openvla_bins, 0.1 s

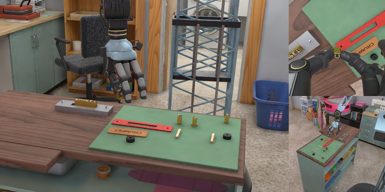R -86 -24 1313, 1 95 30, 61 24 -76, 8, tips 0 -17 175, 30 94 176, 0 15 177, -30 95 176. Camera 1359, 3 -94 -35

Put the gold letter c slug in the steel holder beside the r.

111 125 136 127 156 138 0 128 128 128 128 128 128 128 128 128 128 128 128
